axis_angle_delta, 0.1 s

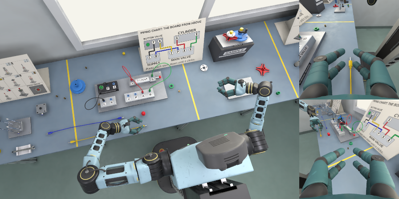R 399 -237 211, 40 79 -46, 89 -45 0, 18, tips 19 -17 131, 19 17 132, -19 17 131, -19 -17 131. L 312 258 70, 0 -88 -47, -100 1 -2, 18, tips 19 17 131, 19 -17 131, -19 -17 131, -19 17 131. Base. Camera 112 247 1302, 27 -7 -96, -22 -98 0

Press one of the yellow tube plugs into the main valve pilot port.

right position: 0.0 0.0 0.0; rotation: 0.98 0.14 -0.14 0.1; gripper: 1.8; thumb: 0.0 0.0 0.0; index: 0.0 0.0 0.0; middle: 0.0 0.0 0.0; ring: 0.0 -0.1 0.0
left position: -0.5 -0.4 -2.0; rotation: -0.60 0.79 0.14 1.4; gripper: 1.8; index: 0.0 0.0 0.0; middle: 0.0 0.0 0.0; ring: 0.0 0.0 0.0
base: 0.0 0.0 0.0
